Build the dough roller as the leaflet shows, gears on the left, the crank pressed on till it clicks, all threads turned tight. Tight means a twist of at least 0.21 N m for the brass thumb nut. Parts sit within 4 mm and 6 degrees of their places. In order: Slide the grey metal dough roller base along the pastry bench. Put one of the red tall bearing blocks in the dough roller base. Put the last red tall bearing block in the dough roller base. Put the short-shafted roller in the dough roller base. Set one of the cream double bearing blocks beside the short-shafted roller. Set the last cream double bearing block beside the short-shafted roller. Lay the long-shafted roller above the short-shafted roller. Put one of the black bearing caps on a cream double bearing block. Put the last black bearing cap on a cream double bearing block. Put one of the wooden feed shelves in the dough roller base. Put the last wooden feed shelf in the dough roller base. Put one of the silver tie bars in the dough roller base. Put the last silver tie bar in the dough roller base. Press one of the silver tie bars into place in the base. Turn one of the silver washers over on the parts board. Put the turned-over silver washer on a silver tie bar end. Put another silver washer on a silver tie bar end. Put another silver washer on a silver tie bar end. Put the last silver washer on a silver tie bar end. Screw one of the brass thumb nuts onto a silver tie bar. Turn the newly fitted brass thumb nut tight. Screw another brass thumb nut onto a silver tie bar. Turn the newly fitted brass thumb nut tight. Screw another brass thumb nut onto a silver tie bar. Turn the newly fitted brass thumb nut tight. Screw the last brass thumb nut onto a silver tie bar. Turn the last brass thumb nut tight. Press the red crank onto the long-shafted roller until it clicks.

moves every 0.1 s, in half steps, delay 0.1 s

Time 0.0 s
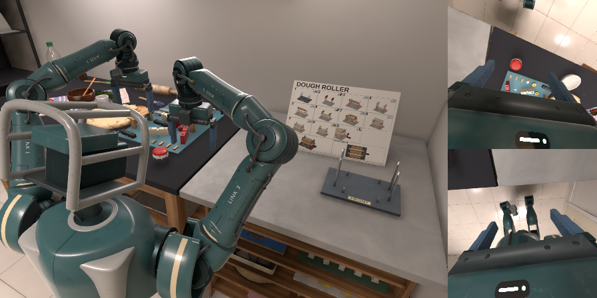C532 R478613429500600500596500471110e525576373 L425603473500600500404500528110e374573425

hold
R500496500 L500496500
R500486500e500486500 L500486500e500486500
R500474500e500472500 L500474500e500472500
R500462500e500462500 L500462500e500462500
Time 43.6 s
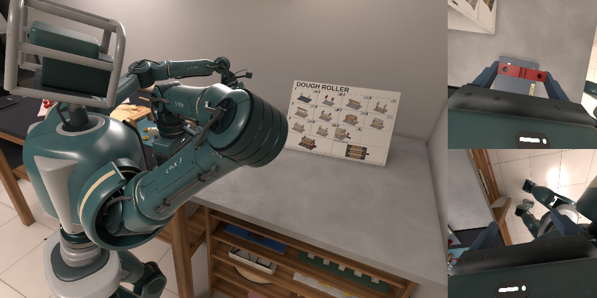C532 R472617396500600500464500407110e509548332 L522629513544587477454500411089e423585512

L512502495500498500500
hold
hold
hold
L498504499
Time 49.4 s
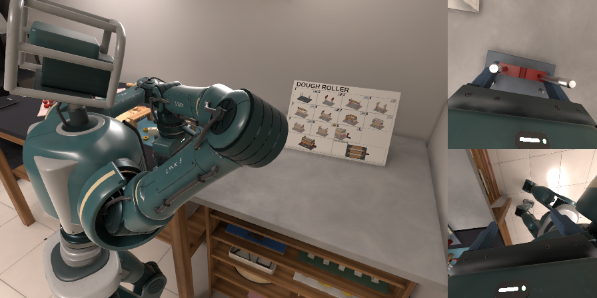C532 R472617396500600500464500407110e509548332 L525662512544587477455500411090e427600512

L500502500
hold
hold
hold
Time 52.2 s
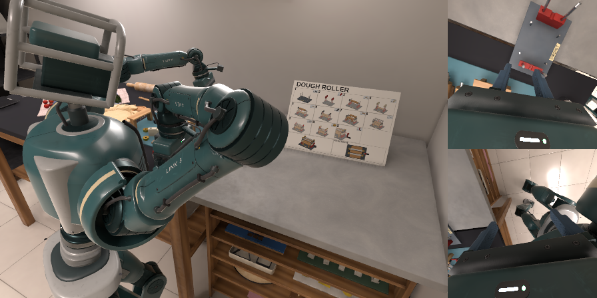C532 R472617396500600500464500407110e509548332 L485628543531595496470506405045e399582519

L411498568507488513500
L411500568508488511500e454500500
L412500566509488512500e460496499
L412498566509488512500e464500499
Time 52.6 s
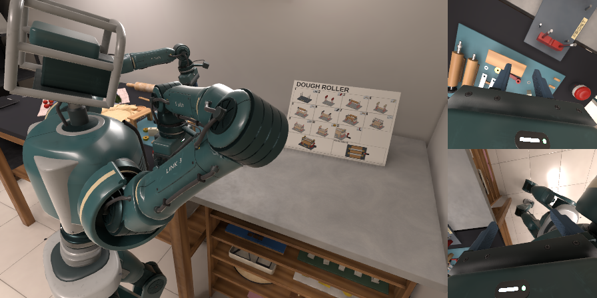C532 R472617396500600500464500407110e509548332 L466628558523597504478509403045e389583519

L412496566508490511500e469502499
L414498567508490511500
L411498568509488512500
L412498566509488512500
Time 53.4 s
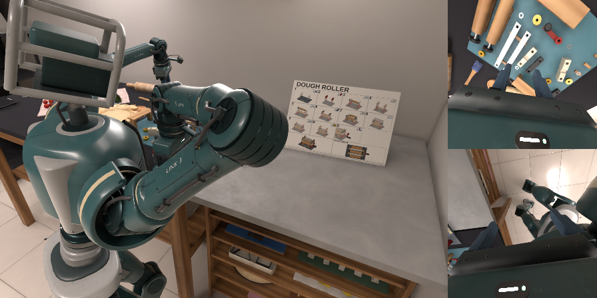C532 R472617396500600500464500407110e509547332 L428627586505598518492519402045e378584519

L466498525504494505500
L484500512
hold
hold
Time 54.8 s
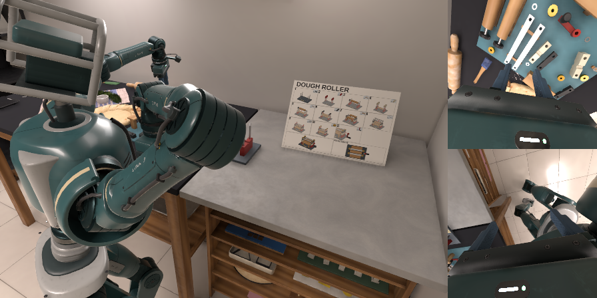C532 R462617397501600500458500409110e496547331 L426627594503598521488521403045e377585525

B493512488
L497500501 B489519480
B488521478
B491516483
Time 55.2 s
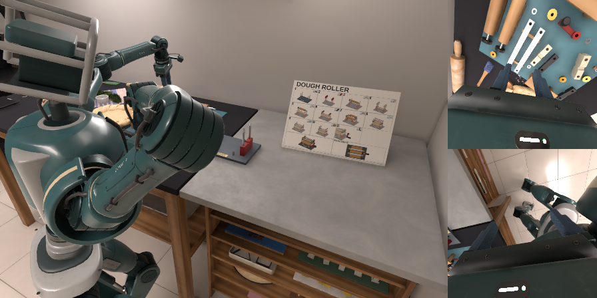C532 R456617397500600500454500411110e489548330 L428627596503598521484521404045e377585529

B496508492
B497506494
B494512487
B490519480
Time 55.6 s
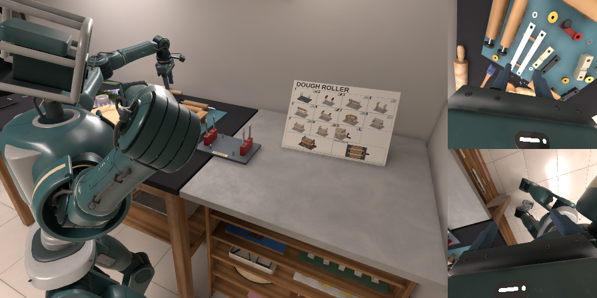C532 R452617398500600500451500413110e481547330 L431627597504598521481521404045e376585533

B489521479
B492517484
B496509491
B497506494
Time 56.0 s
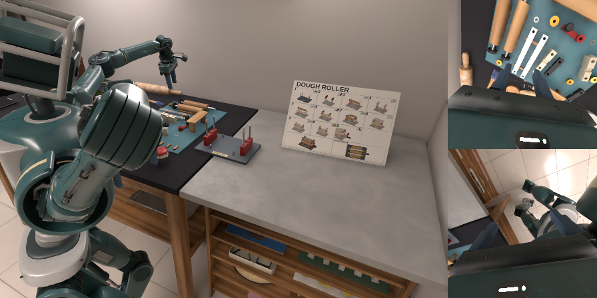C532 R445617400500600500446500416110e470547330 L434627600505598520476521405045e377585539

B495511489
B493519482
B491523480
B492520483
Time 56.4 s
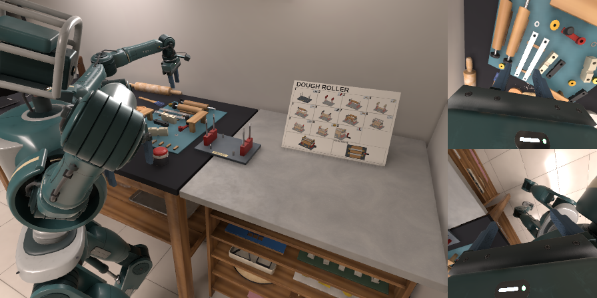C532 R441617401500600500444500417110e463548331 L437627602506598520473521406045e377585543

B495512489
B498506494
B497508492
B494516486
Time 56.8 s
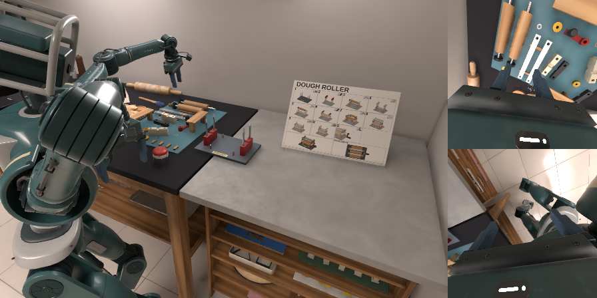C532 R436617404500600500440500420110e455547333 L440627605507598520469521407045e378585547

B492523481
B492523481
B494518485
B497509492
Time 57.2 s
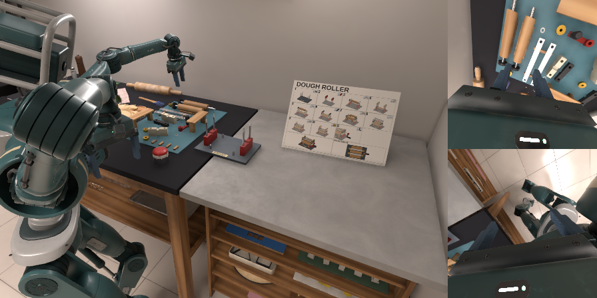C532 R429617408500600500437500423110e446548336 L443627609508598519465521409045e379585554

B498506495
B496511490
B493519483
B491523480
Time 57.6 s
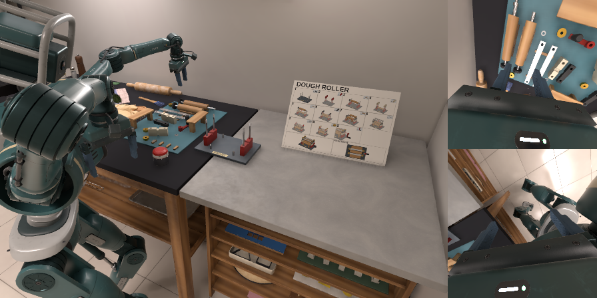C532 R427617410500600500434500424110e441547338 L446626610508598519462521410045e380585558

B491521482
B494514488
hold
hold
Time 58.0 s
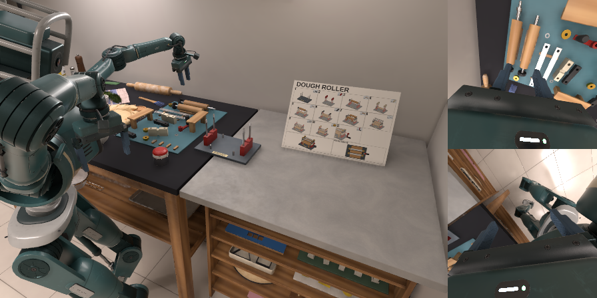C532 R420617415500600500431500428110e430547342 L449627614509598519458521412045e381585564

hold
hold
hold
hold
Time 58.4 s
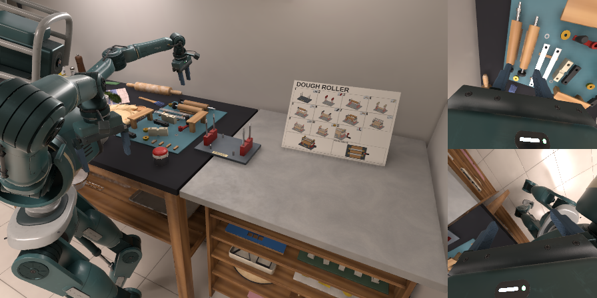C532 R420617414500600500431500428110e431547341 L449627613509598519458521412045e381585564

hold
L507524504
L511550508502502501500
L508566507
L504570502
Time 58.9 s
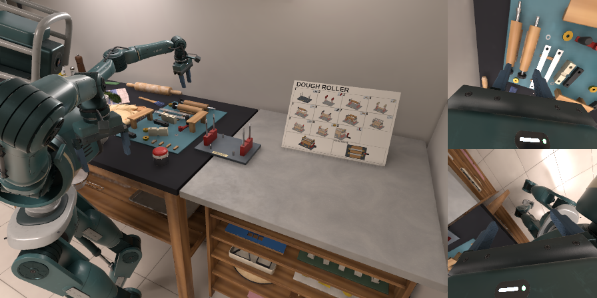C532 R420617414500600500431500428110e431547341 L450632614509598519457521412045e382586564

L500572500
L500576500
L501574498
L501570498
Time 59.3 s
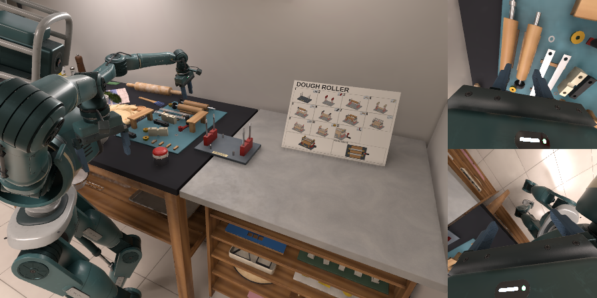C532 R420617414500600500431500428110e431547341 L451648614509598520457521412045e381592565

L500558500
L499546502
L501536503
L503530504
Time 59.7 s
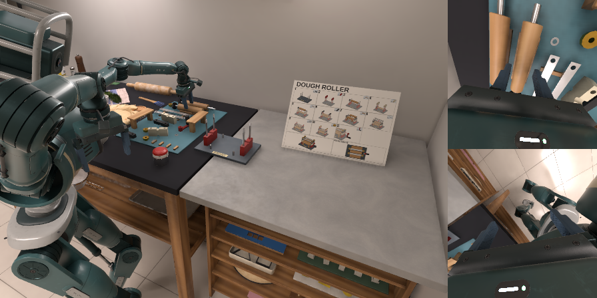C532 R420617414500600500431500428110e431547341 L451661614509598520457521412045e382596566

L504526505
L502522505
L501512503
hold
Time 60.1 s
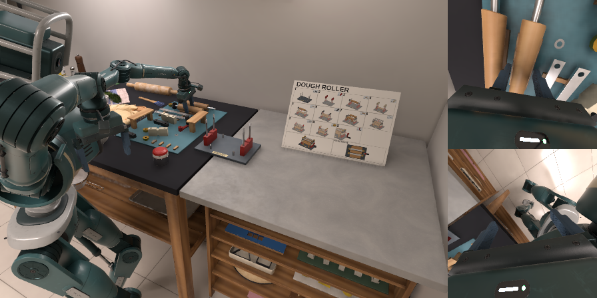C532 R420617414500600500431500428110e431547341 L451667615509598520457521412045e384598565

hold
hold
L500500500500500500460
L500500500500500500460
L500500500500500500460
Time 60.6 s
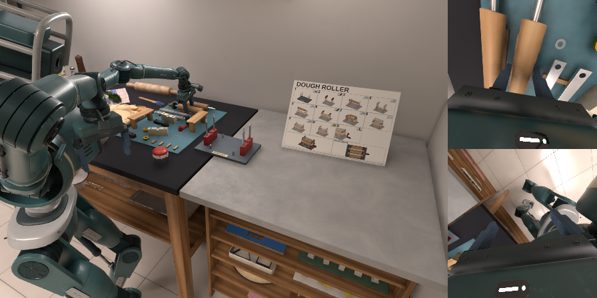C532 R420617414500600500431500428110e431547342 L451667615509598520457521412042e384599565

L499502502499500502465
hold
L500500500500500500500
hold
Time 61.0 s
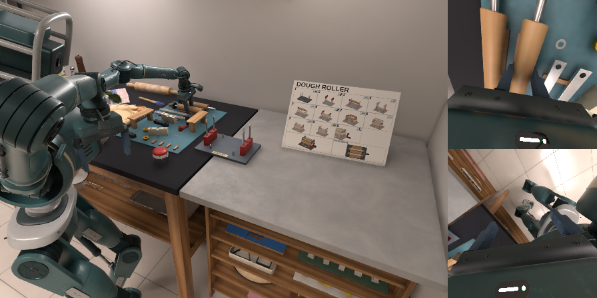C532 R420617414500600500431500428110e431547342 L451667616508598519457521412035e385599565

hold
L500478500
L500452500
L500426500e493472501
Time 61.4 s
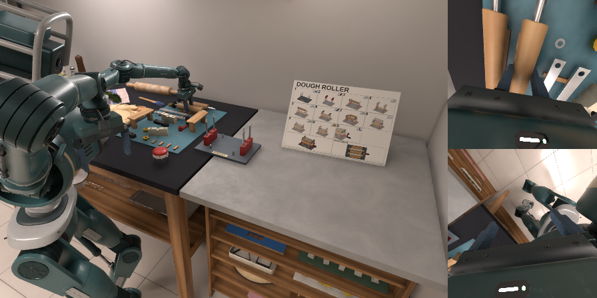C532 R420617415500600500431500428110e431548342 L451665616509598519457521412035e384598565

L500410500e495464497
L501400498
L502394496
L509392484
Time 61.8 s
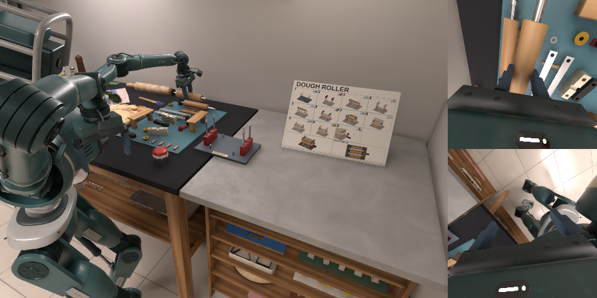C532 R420617414500600500431500428110e430548342 L451645615509598519457521412035e383592565

L519402465
L536434438
L548464415
L554486404
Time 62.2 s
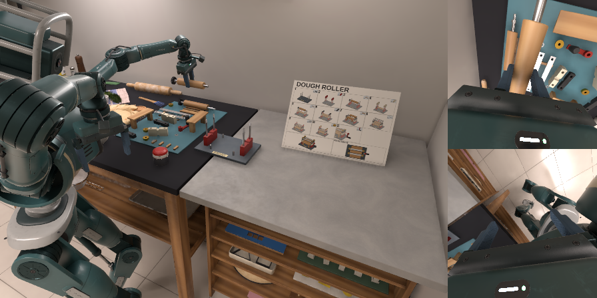C532 R420617414500600500431500428110e430548342 L457628605509598519457521412035e384585563

L554496404e522484489
L555500402e531482485
L555498402498502499500e535484482
L556498401e541486479
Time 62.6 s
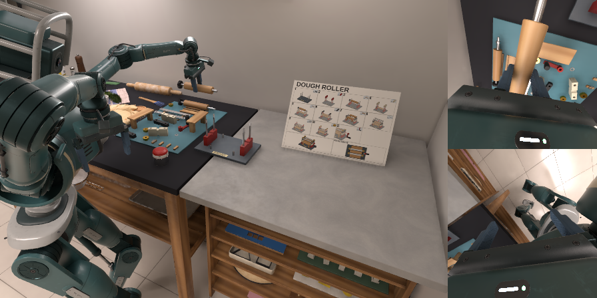C532 R420617414500600500431500428110e431547342 L469627585509598519457521412035e389581561

L556498401
L555498402
L555498402
L554498404
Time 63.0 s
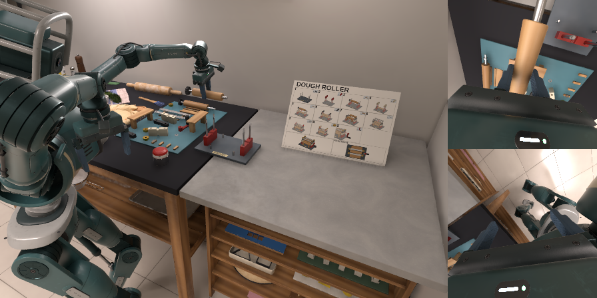C532 R420617414500600500431500428110e431547342 L481627563509598519456521412035e399578555

L554498404
L555498402500502500500
L554498400e559490441
L553506406e556494439
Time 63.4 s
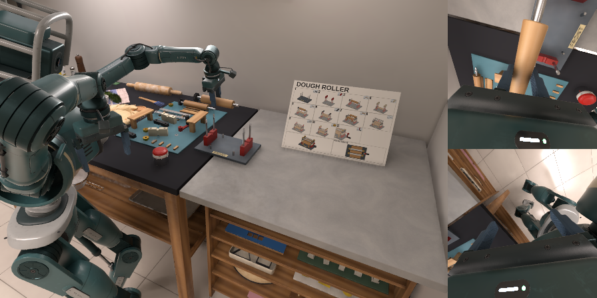C532 R420617414500600500431500428110e431547342 L493627542509598519456521413035e412577545

L551516410
L540542431
L523566458
L510580482
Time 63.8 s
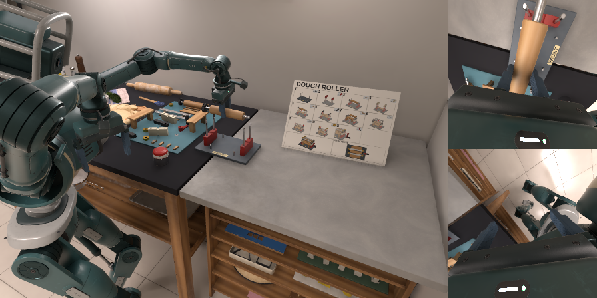C532 R420617414500600500431500428110e431547342 L502634525509598519455521413035e424578533

L502578496
L499562502
L500540500
L500518500
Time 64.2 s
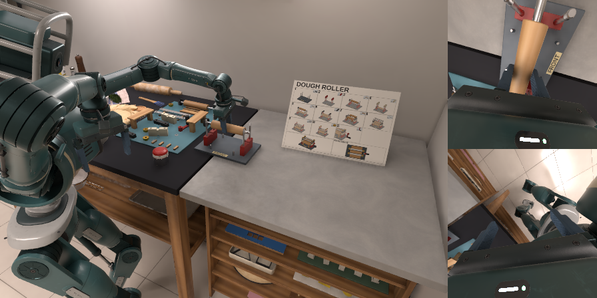C532 R420617414500600500431500428110e431547342 L503649523509598519455521413035e426585533

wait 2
L498498499
hold
L500506500
L502520501502500505500
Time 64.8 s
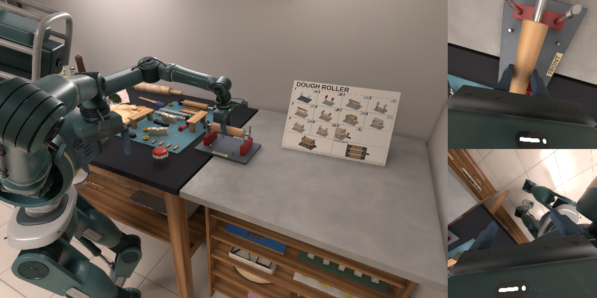C532 R420617414500600500431500428110e431547342 L503651523509598519455521413035e426587533

L501530503503500506500
L500528500
L500524500
L498522499
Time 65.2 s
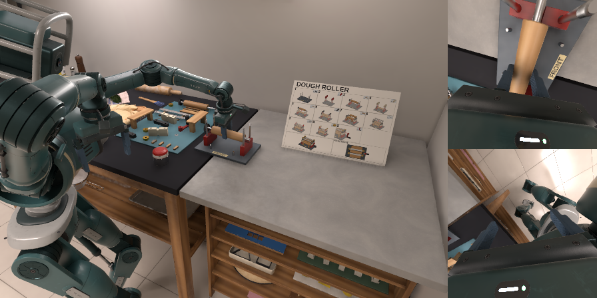C532 R420617414500600500431500428110e431547342 L503656524506598520455521413035e428590532

L500516500
hold
hold
hold
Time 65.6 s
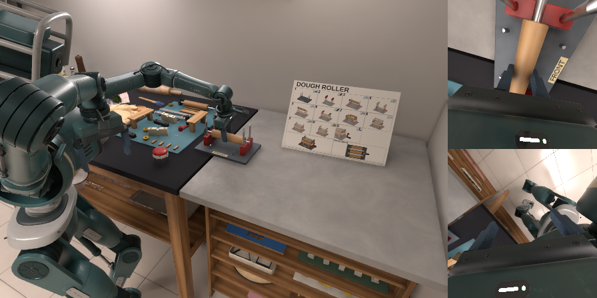C532 R420617414500600500431500428110e431547342 L503660524507598520455521413035e428591532

L497502501501500503515
hold
hold
hold
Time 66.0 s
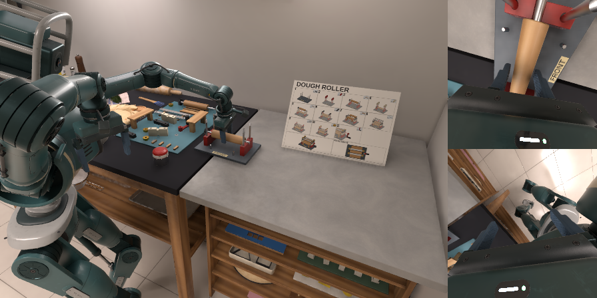C532 R420617414500600500431500428110e431547342 L503660524506598520455521413050e428591532

hold
hold
L500480496
L498456492
L498438492
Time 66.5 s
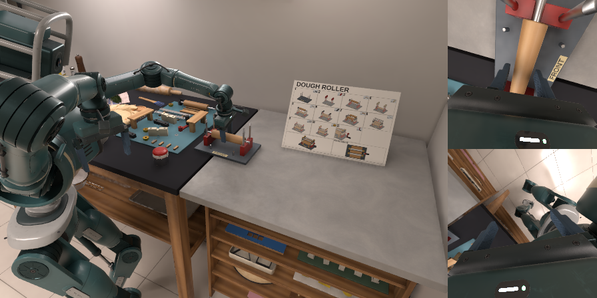C532 R420617414500600500431500428110e431547342 L503657523506598520455521413050e428591532

L497430496
L497414501
L489406503500498500500
L464414512497494501500e469450520
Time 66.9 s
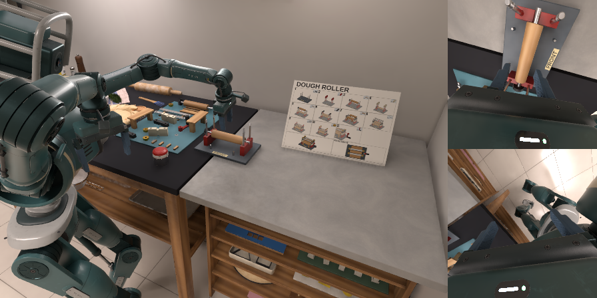C532 R420617414500600500431500428110e431547342 L502640523506598520455521413050e427584531

L438436521495488502500
L418466530493484501500
L405488533493482501500
L400502533493482501500
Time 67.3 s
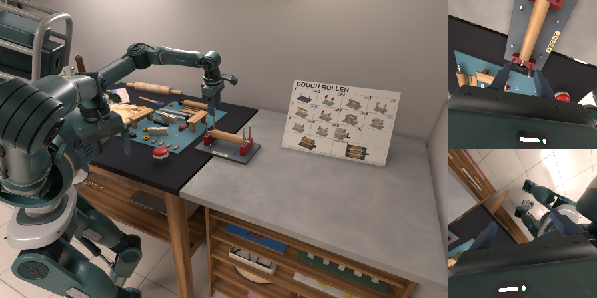C532 R420617414500600500431500428110e430548341 L488629527505598517463517409050e416575540

L398504533493482501500
L398504533492482502500
L399504532492482502500
L400506533492482502500e407518545
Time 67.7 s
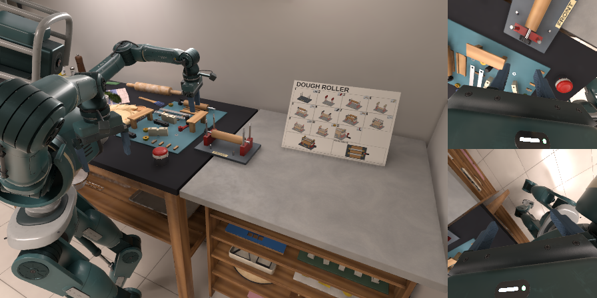C532 R420617414500600500431500428110e431548341 L466629535503599512476512404050e398576555

L400506533492480502500
L398504533492480502500
L400504533493482501500
L400506533493482501500
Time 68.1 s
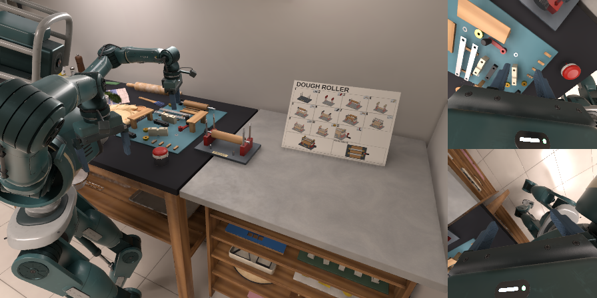C532 R420617414500600500431500428110e431548341 L445629542501600506489506401050e377582564

L400510533492482502500
L416528529492484502500
L433550523495486502500
L458570514
